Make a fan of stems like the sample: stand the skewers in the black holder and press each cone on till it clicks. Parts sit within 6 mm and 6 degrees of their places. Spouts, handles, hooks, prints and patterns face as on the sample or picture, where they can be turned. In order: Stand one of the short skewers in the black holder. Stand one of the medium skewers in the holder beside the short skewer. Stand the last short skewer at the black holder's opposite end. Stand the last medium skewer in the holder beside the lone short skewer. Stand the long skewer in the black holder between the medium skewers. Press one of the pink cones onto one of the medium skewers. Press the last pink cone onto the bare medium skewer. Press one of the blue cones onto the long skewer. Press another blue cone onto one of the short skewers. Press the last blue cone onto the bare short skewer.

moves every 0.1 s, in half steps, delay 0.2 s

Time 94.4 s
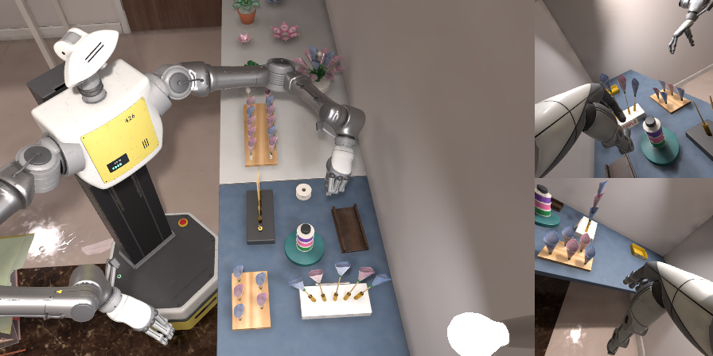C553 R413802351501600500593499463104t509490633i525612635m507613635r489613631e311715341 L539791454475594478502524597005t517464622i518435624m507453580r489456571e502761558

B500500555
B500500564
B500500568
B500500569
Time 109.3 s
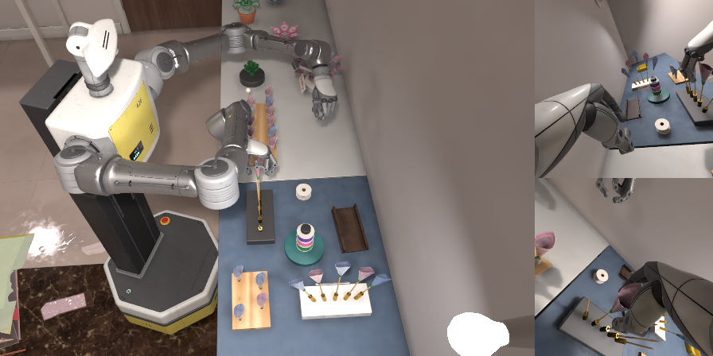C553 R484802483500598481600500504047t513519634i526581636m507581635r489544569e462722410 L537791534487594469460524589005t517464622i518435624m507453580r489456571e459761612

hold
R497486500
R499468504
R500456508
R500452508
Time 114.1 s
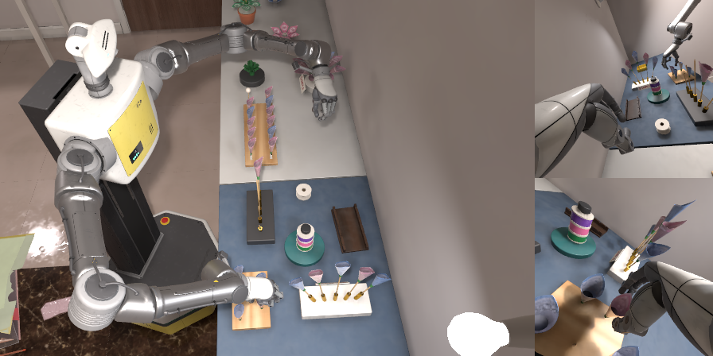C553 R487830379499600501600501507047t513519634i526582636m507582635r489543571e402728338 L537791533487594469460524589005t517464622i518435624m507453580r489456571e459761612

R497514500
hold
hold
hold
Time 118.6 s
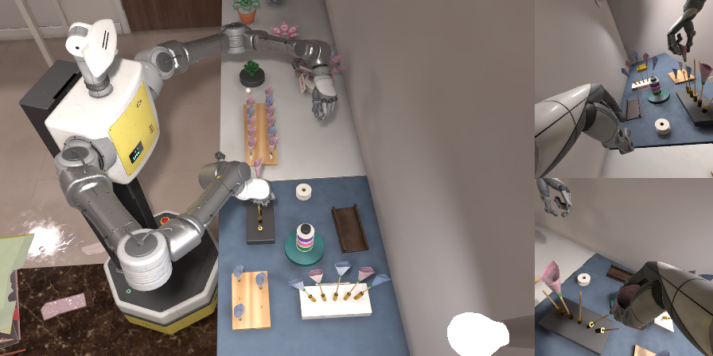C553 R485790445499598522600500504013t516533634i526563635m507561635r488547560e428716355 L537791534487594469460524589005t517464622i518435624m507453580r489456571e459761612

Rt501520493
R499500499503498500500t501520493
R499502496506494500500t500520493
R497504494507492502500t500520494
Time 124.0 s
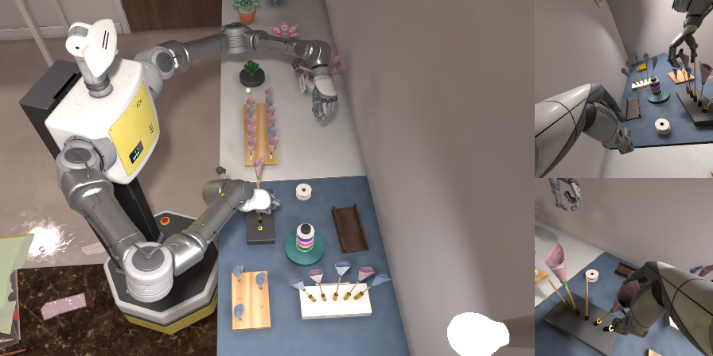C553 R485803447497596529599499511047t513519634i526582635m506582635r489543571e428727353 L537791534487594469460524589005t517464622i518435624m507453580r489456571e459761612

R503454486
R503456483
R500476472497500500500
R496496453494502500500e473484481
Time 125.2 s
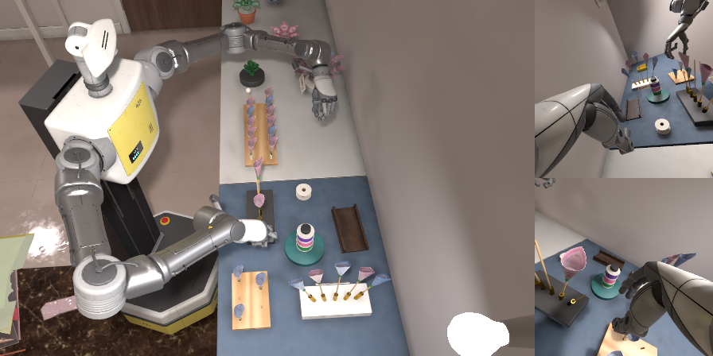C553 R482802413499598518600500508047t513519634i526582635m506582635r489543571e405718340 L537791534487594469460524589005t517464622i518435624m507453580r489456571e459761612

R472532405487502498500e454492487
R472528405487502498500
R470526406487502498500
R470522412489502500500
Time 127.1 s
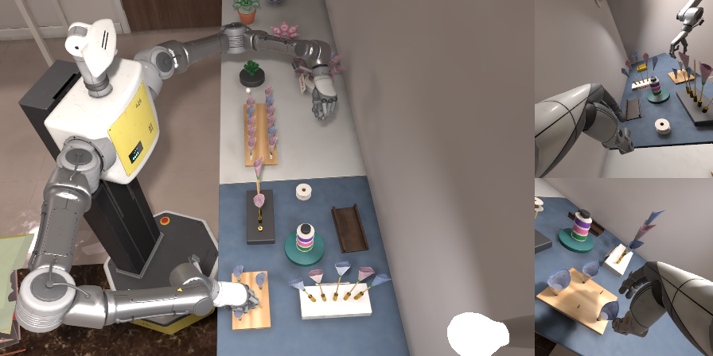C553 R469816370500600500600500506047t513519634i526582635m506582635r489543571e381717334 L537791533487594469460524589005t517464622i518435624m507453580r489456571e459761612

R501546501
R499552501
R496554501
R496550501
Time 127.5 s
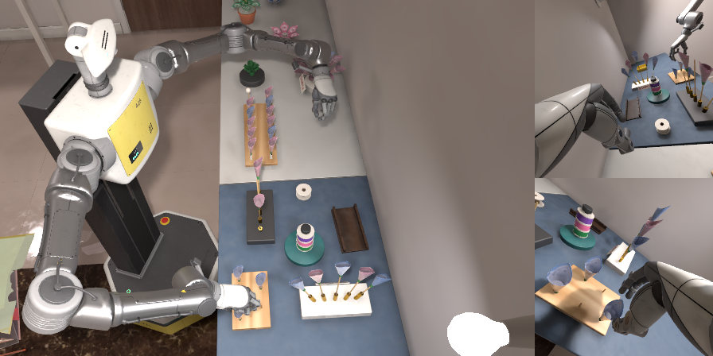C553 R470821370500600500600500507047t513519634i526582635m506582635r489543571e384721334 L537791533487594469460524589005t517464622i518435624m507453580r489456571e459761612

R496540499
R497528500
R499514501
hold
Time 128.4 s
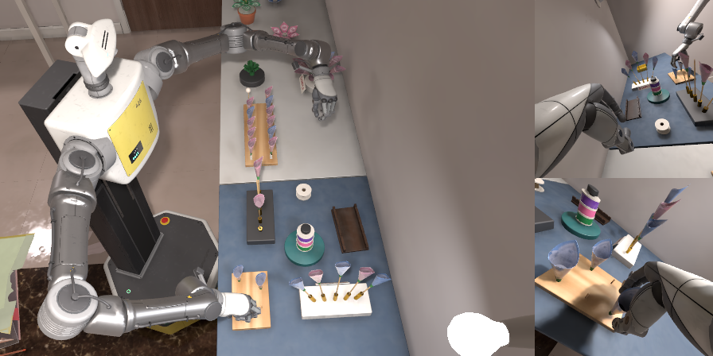C553 R470836370500600500600500507047t513519634i526582635m506581635r489543571e388730334 L537791533487594469460524589005t517464622i518435624m507453580r489456571e459761612

Rt501503500i500495500m500495500
Rt500503500i500495500m500495500
Rt500503500i500495500m500495500
Rt500503500i500495500m500495500
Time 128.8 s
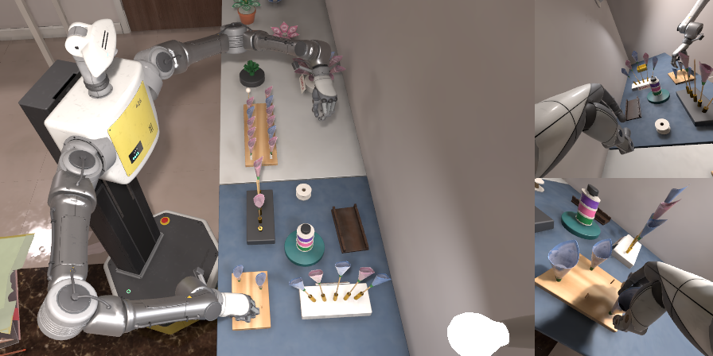C553 R470836370500600500600500507035t514524634i526576635m506575635r489543571e388730334 L537791533487594469460524589005t517464622i518435624m507453580r489456571e459761612

Rt501503500i500495500m500495500
Rt501503500i500495500m500495500
Rt501504500i500495500m500495500
Ri500495500m500495500
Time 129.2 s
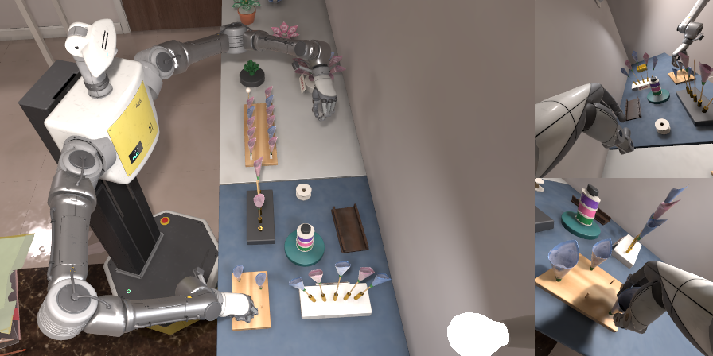C553 R470836370500600500600500507026t515528634i526569635m506569635r489543571e388730334 L537791533487594469460524589005t517464622i518435624m507453580r489456571e459761612

Rt501504500i500495500m500495500
Rt500499500i500494500m500495500
Rt500506499i499497499m500498499
Rt502518495i498493497m500494496r500501498
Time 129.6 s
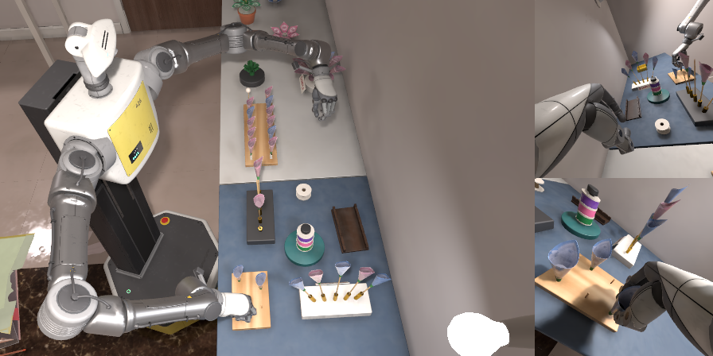C553 R470836370500600500600500507018t515530634i526565636m506564636r489543571e388730334 L537791533487594469460524589005t517464622i518435624m507453580r489456571e459761612

Rt503530490i497490495m500490494r500500497
Rt503530489i498487494m499488493r500500497
R499496501t503528489i498485494m499486493r500500497
R499480501t503527489r500500497
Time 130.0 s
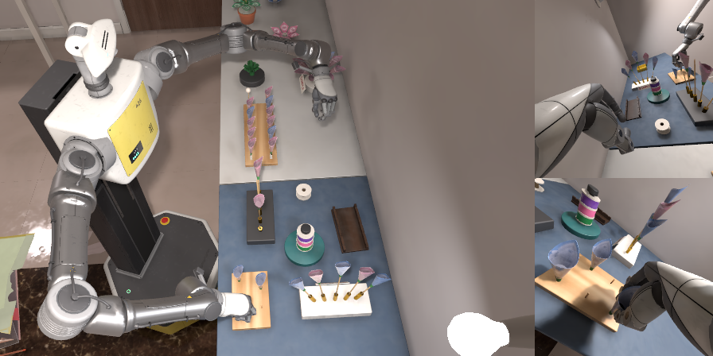C553 R470836370500600499600500507014t516533634i525563635m507562635r489544569e388730334 L537791533487594469460524589005t517464622i518435624m507453580r489456571e459761612

R499462501t502527490m500487494r500500497e499472501
R498454507t502526490i496485494r500501497e500470503
R501452521t502526490r500501497e503474503
R504448544500500503500t502526490m499486493r500501497
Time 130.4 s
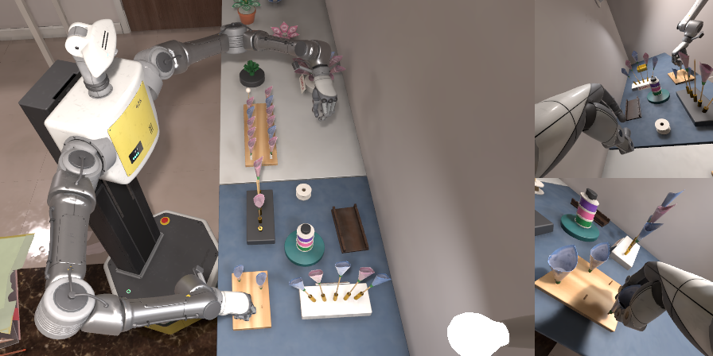C553 R470833370500600499600500507012t516534633i527563635m506562635r489544566e387726334 L537791533487594469460524589005t517464622i518435624m507453580r489456571e459761612

R508444568t502526490r500501497
R507444585500500503500t502526490
R509442589t502526490i496484494r500501499
R507444591501500504500t502526490r500501499
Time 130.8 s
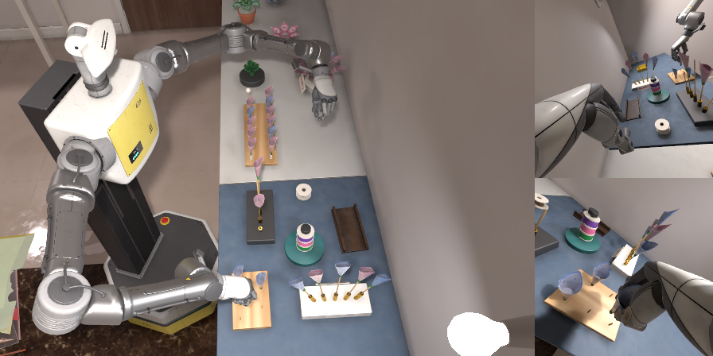C553 R471822377499600499600501507012t516534633i527563635m506562635r489545562e388721334 L537791533487594469460524589005t517464622i518435624m507453580r489456571e459761612

R506446592t502526490
R506446592t502527490e565486526
R504448591501500501500t502527490e567482532
R504448593t502526490m500487494
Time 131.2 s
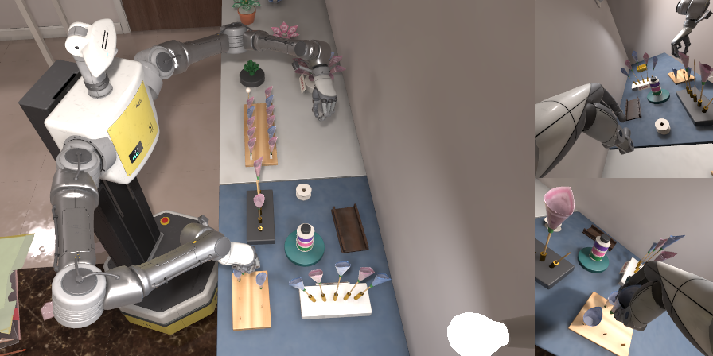C553 R473810397497600500600503506012t516534633i526563635m505562635r489546560e398719337 L537791533487594469460524589005t517464622i518435624m507453580r489456571e459761612

R504448593500500503500t502526490
R504448593t502526490
R503450592500500500500t502527490
R504452593t501527490
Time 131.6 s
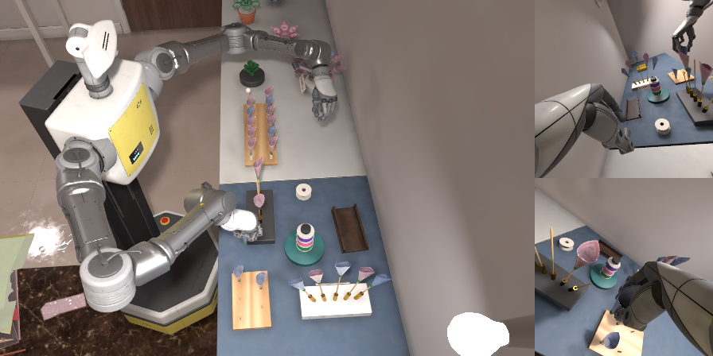C553 R475797420496600500600504506012t516534633i526563635m505561635r489546560e413715345 L537791534487594469460524589005t517464622i518435624m507453580r489456571e459762612

R506452595500502497500t501526490
R509456595t501526490
R511460595499500496500t501526490
R514466592497500494500t501526490e567476589
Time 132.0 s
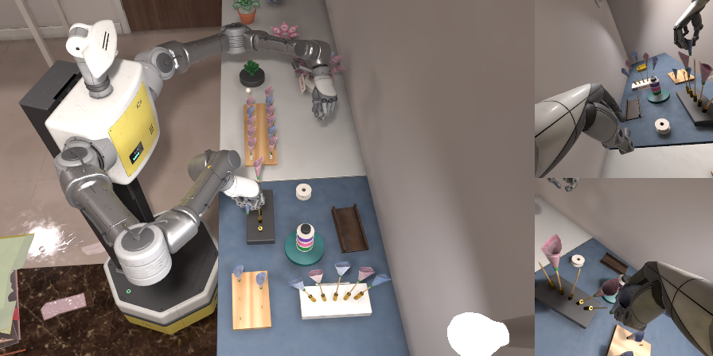C553 R477786441497600500600503505012t516534633i526563635m505561635r489546560e431711358 L537791534487594469460524589005t517464622i518435624m507453580r489456571e459762612

R517472587499502493500t501526490
R515484567t501526490
R508496543500502497500t501526490
R503500517t501526490
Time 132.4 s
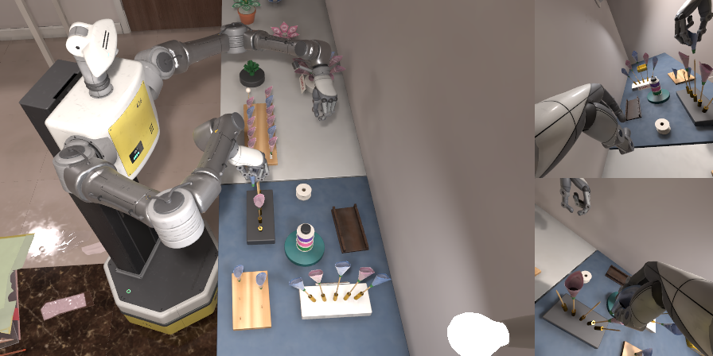C553 R481779461500600498600500504012t516534633i526563635m505561635r489546560e445706377 L537791534487594469460524589005t517464622i518435624m507453580r489456571e459761612

R500500503t501526490
Rt501526490
Rt500526490i496483493
R497498500t500526490
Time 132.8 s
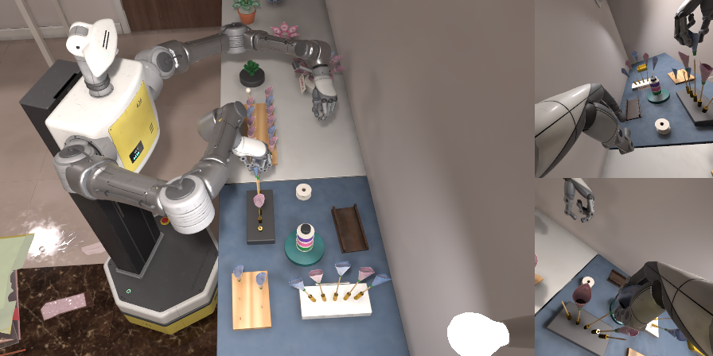C553 R483779467501600498600499503012t516534633i526563636m505561635r489546560e449706383 L537792534487594469460524589005t517464622i518435624m507453580r489456571e459761612

Rt500526490
R497498497t500526490m501487494
R496498496t500527490
Rt500527490
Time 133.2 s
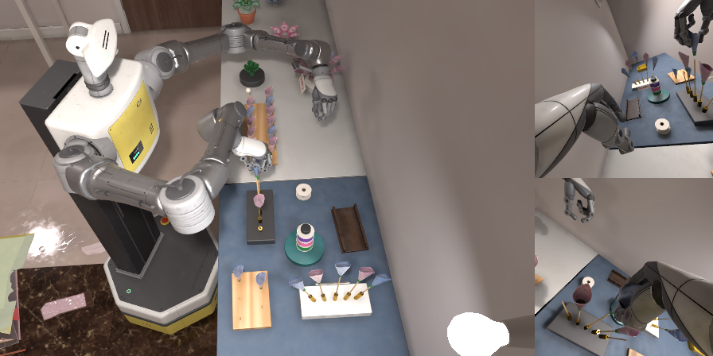C553 R483779467501600498600499503013t516534633i525563636m505561635r489546560e449706383 L537791534487594469460524589005t517464622i518435624m507453580r489456571e459761612

Rt500527490m499487494
Rt500527490
Rt500527490
R497500497500498497500t500527490
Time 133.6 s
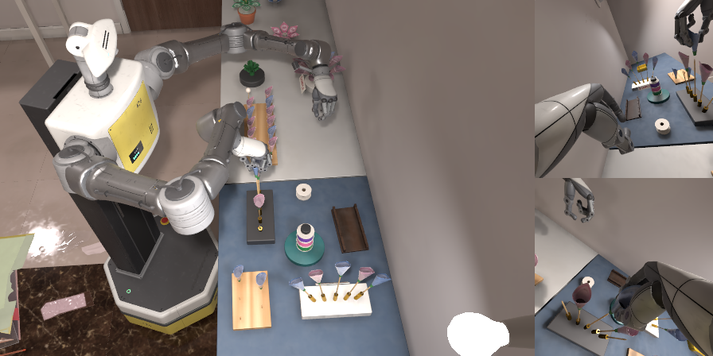C553 R483779467501600498600499503013t516534633i526563636m507562635r489546560e449706383 L537791534487594469460524589005t517464622i518435624m507453580r489456571e459761612

R497502497t500527490
R497506497501498499500t500527490
R497512497t499527490
R497516497t499527490
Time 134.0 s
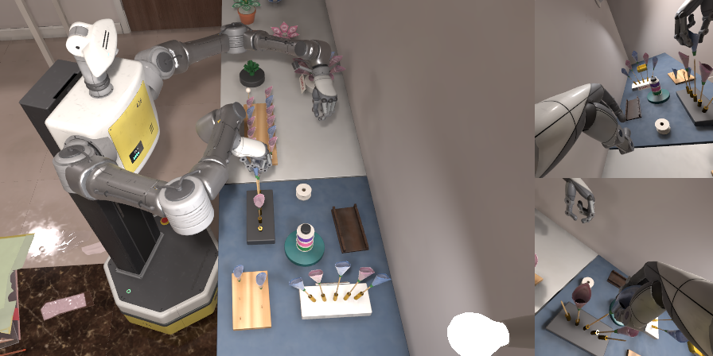C553 R483779467502600498600498504013t516534633i525563636m506562635r489546560e449706382 L537791534487594469460524589005t517464622i518435624m507453580r489456571e459761612

R496514499t499527490
R496514499t499527490
R497520500t499527490
R499524499t499526490
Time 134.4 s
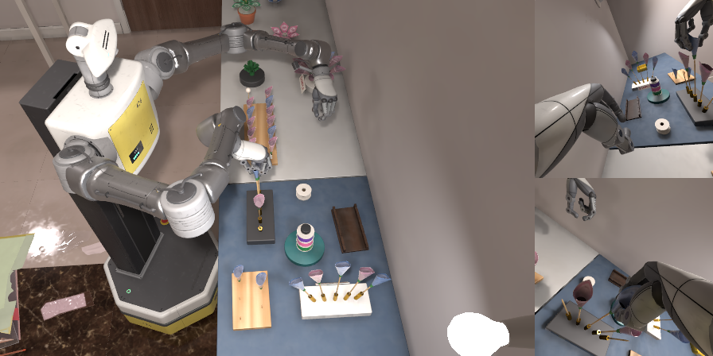C553 R483782467502600499600498505013t516534633i525563636m506562635r489546560e449708382 L537792534487594469460524589005t517464622i518435624m507453580r489456571e459761612

R497524497t499526490
R497520497t499526490
R497514497t499527490
R499508499t499527490
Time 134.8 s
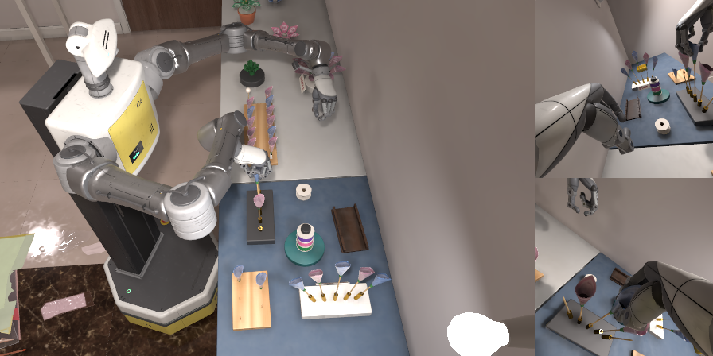C553 R483787467502600498600498505013t516534633i525563636m506562635r489546560e450712382 L537792534487594469460524589005t517464622i518435624m507453580r489456571e459761612

R497504500t499526490
R496504499t499526490
Rt499526490
R497506497t498526490
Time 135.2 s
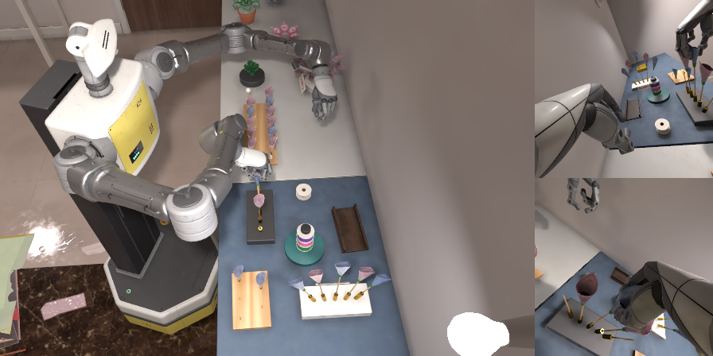C553 R483790467502600498600498505013t516534633i525563636m506562635r489546560e451713383 L537791534487594469460524589005t517464622i518435624m507453580r489456571e459761612

R499508499t498526490
R499508499t498526490
R497510497t498526490
Rt498526490i497484493
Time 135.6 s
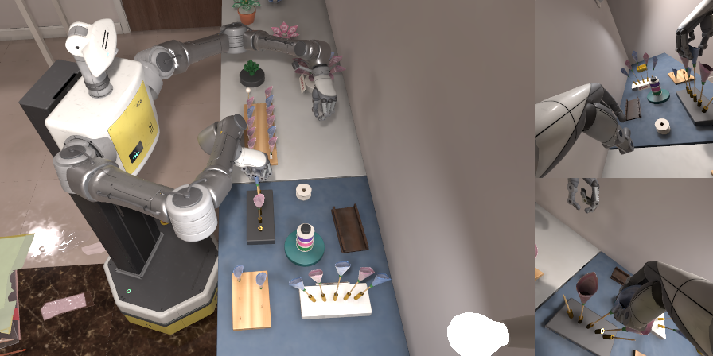C553 R483790467503600499600497505013t516534633i525563635m506561635r489546560e451714383 L537791534487594469460524589005t517464622i518435624m507453580r489456571e459761612

R496510499t498527490m500488494
Rt498527490
Rt498527490i497485494m500489495
Rt498527490
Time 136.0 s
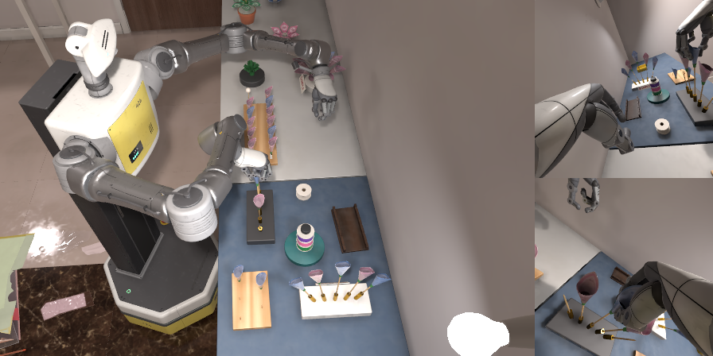C553 R483790467503600499600497505012t516533633i525562635m506561635r489546560e451714383 L537791534487594469460524589005t517464622i518435624m507453580r489456571e459761612

R499498499500500500500t498527490
Rt498527490
Rt498527490
R496500499t498527490
Rt498527490
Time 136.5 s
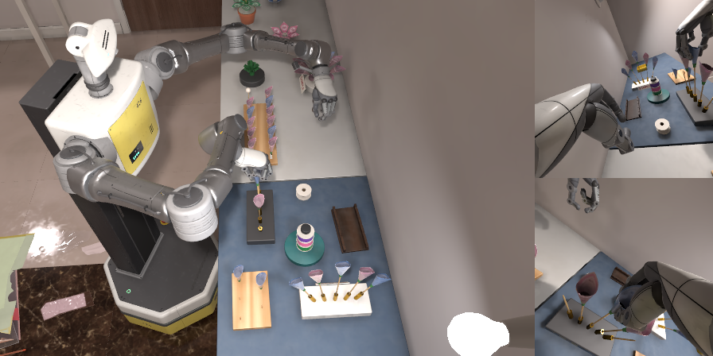C553 R484790467503600499600497505013t516533634i525562635m507561635r489546560e451714383 L537792534487594469460524589005t517464622i518435624m507453580r489456571e459761612

R497498500t498527490
R499498499t498527490
Rt498527490
Rt498527490
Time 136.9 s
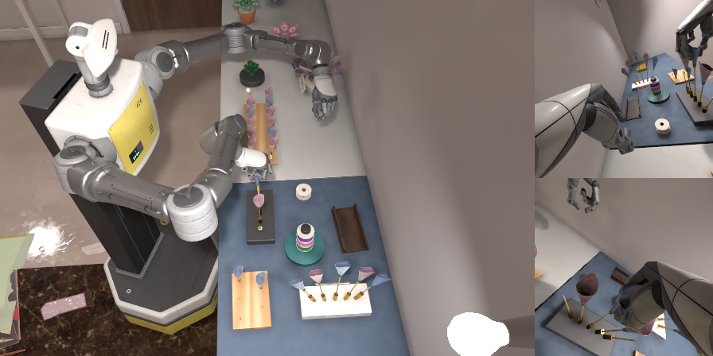C553 R484790467503600498600497505013t516533634i525563635m507561635r489546560e451714383 L537791534487594469460524589005t517464622i518435624m507453580r489456571e459761612

Rt498527490
Rt498524491i498486494m499490495
Rt499511497i499494498m499495498
Rt500499500i499500500m500499500
Ri499501500m500501500
hold
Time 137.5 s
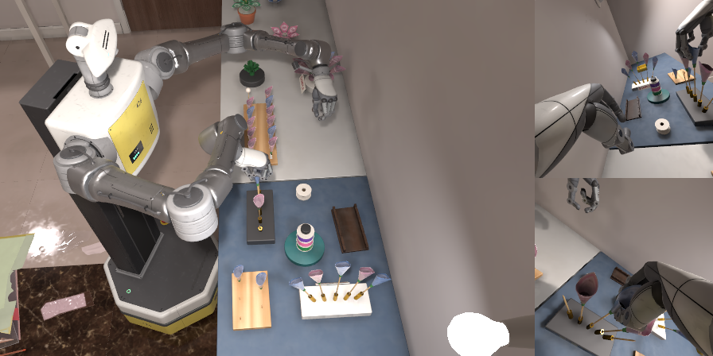C553 R484790467503600498600497505013t516533634i526562635m507561635r489546560e451714383 L537791534487594469460524589005t517464622i518435624m507453580r489456571e459761612

Rt500501500i500501500m500501500
Rt500499500i500502500m500502500
Rt499495500i500507500m500507500r500499502
Rt499491500i500511500m500515500r500499505
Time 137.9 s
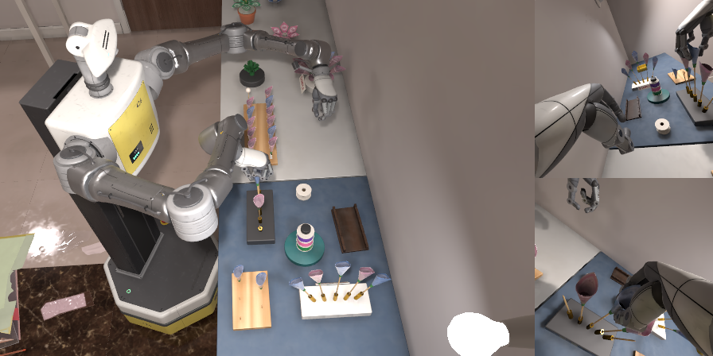C553 R484790467503600499600497505017t515530634i525565635m507563635r489546560e451714383 L537791534487594469460524589005t517464622i518435624m507453580r489456571e459761612

Rt498490500i500512500m500515500r500499507
Rt498491500i501512500m500513500r500499506
Rt499495500r500499505
Rt500499500m500503500r500499504
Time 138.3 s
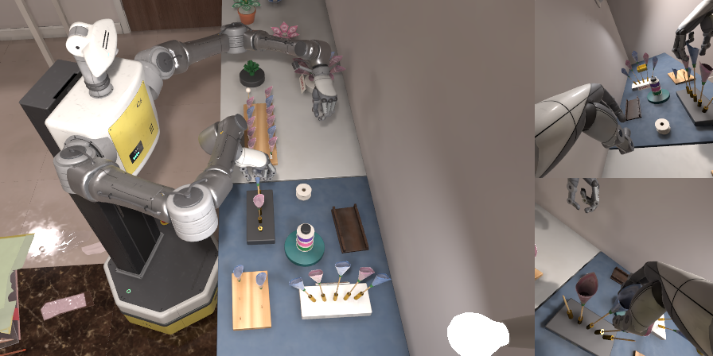C553 R484790467503600499600497505040t514521634i525576635m507578635r489545566e451714383 L537791534487594469460524589005t517464622i518435624m507453580r489456571e459761612

Ri500501500r500499503
hold
R496488499
R496472499
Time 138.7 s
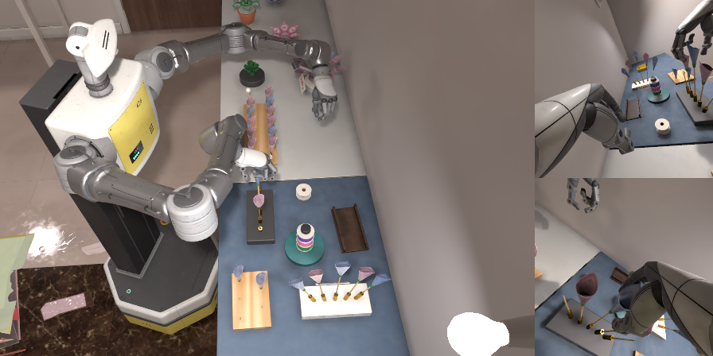C553 R484790467503600499600497505047t513519634i526582635m507582635r489544571e451714383 L537791534487594469460524589005t517464622i518435624m507453580r489456571e459761612

R497460500
R499454499
R503466483
R506488463
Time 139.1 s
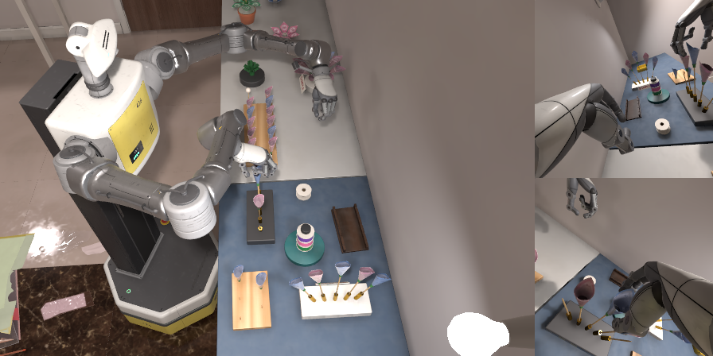C553 R484785467503600499600497505047t513519634i526582635m507582635r489543571e450710382 L537791534487594469460524589005t517464622i518435624m507453580r489456571e459761612

R509508438
R514522417499502501500
R514534405
R510544404501502501500
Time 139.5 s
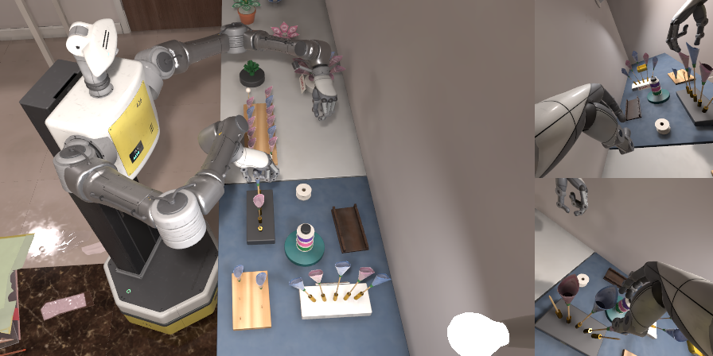C553 R486783457502600498600498505047t513519634i526582635m507582635r489543571e445708375 L537792534487594469460524589005t517464622i518435624m507453580r489456571e459761612

R504550407
R501554409500500500500
R497556411
R494554408500498500500
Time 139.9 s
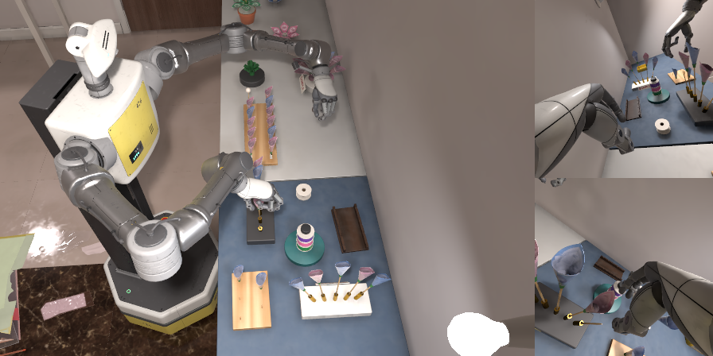C553 R488793436501600499600499503047t513519634i526582635m507582635r489543571e433714359 L537791534487594469460524589005t517464622i518435624m507453580r489456571e459761612

R493550407
R491548405501498501500
R491544405e443508464
R493540407501498499500
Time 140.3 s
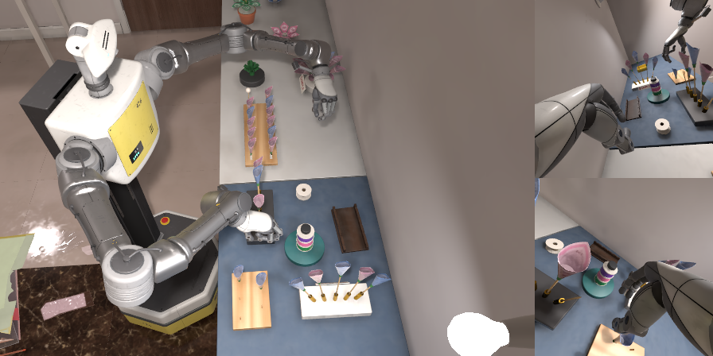C553 R487805416501600499600499505047t513519634i526582635m507582635r489543571e420720348 L537791534487594469460524589005t517464622i518435624m507453580r489456571e459761612

R495536424501498499500
R497532448500498500500
R496520473
hold
